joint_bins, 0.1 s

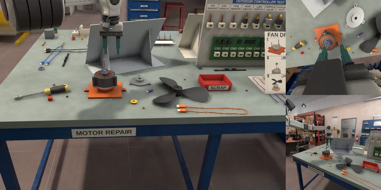R joints -41 80 89 88 -79 -90 -59, 836 -46 1073, 1 0 -100, 22 -98 0, 44. Torso joints 565. Base. Camera -205 -300 1479, 86 9 -51, 12 -99 4

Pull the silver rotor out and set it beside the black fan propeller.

122 127 129 133 129 128 128 118 128 128 128 128
